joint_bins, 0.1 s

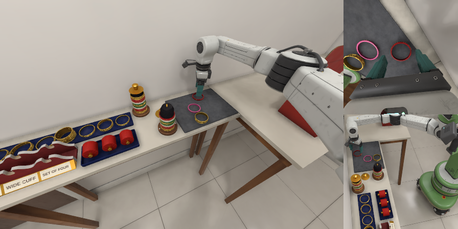R joints 62 83 -89 48 -96 86 -58, 865 -356 959, 0 0 -100, 70 -72 0, 78. Torso joints 449. Base. Camera 504 143 1372, 53 -45 -72, -64 -77 0

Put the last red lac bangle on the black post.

128 125 127 127 127 125 127 211 128 128 128 128
